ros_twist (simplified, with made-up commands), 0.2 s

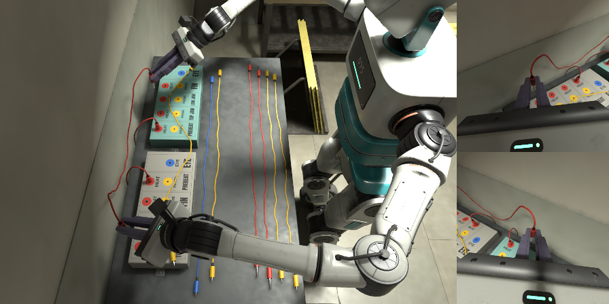R 722 -118 218, 76 32 -56, 39 -92 1, 13. L 717 380 219, 77 -29 -57, -36 -93 -1, 13. Base. Camera 474 661 971, 1 -55 -83, -100 -3 1

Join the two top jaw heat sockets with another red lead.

right_twist: {linear: {x: -0.054, y: 0.058, z: -0.176}, angular: {x: 0.00, y: 0.00, z: 0.00}}
right_gripper: {position: 0.000}
left_twist: {linear: {x: -0.054, y: 0.001, z: -0.176}, angular: {x: 0.00, y: 0.00, z: 0.00}}
left_gripper: {position: 0.000}
cmd_vel: {linear: {x: 0.000, y: 0.000}, angular: {z: 0.00}}
